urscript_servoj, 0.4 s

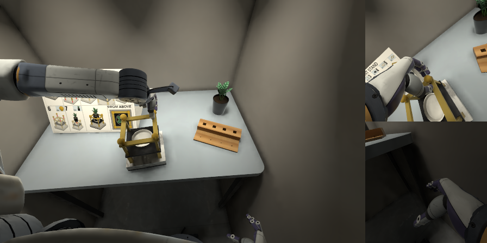R joints -50 2 0 108 -52 -3 114, 258 -201 672, 50 50 -70, 70 -71 0, 96, tips 15 -12 123, 21 106 124, 4 106 125, -13 107 122, -28 104 102. L joints 103 53 -109 124 55 -78 93, 519 210 1010, 0 -1 -100, -96 -27 0, 30, tips 15 -24 124, 24 -69 125, 6 -69 125, -10 -41 66, -21 -39 59. Torso joints 720. Base. Camera 127 15 1429, 65 13 -75, 19 -98 0
servoj([-0.8795, 0.0285, -0.0023, 1.8800, -0.9054, -0.0467, 1.9841]) # right
rq_move(0) # right
set_thumb([0.015, -0.012, 0.123]) # right
set_index([0.021, 0.106, 0.124]) # right
set_middle([0.004, 0.106, 0.125]) # right
set_ring([-0.013, 0.107, 0.122]) # right
set_little([-0.028, 0.104, 0.102]) # right
servoj([1.8062, 0.9248, -1.8988, 2.1652, 0.9527, -1.3595, 1.6268]) # left
rq_move(176) # left
set_thumb([0.015, -0.024, 0.124]) # left
set_index([0.024, -0.069, 0.125]) # left
set_middle([0.006, -0.069, 0.125]) # left
set_ring([-0.010, -0.041, 0.066]) # left
set_little([-0.021, -0.039, 0.059]) # left
set_torso([0.720])
set_base([0.000, 0.000, 0.0000])

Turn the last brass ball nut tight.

servoj([-0.8816, 0.0290, -0.0026, 1.8829, -0.9053, -0.0471, 1.9842]) # right
servoj([1.8048, 0.6429, -1.8987, 1.9553, 1.2336, -1.8021, 2.3774]) # left
set_thumb([0.015, -0.025, 0.124]) # left
set_middle([0.006, -0.068, 0.125]) # left
set_base([0.000, 0.000, 0.0002])
